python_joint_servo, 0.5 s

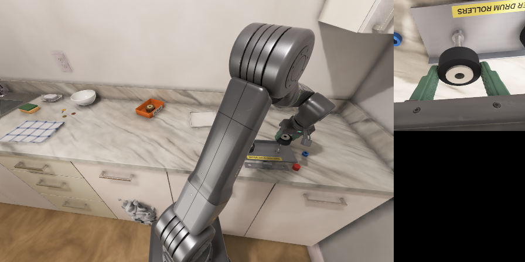R joints 56 35 77 19 53 -53, 380 -476 106, 37 -8 -93, 21 98 0, 60. Torso joints 466. Base. Camera -86 -14 600, 75 -10 -66, -13 -99 0
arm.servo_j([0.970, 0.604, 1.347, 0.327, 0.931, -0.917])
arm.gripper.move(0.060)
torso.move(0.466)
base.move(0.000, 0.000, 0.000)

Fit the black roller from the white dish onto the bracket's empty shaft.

arm.servo_j([0.970, 0.614, 1.360, 0.333, 0.909, -0.926])
arm.gripper.move(0.050)
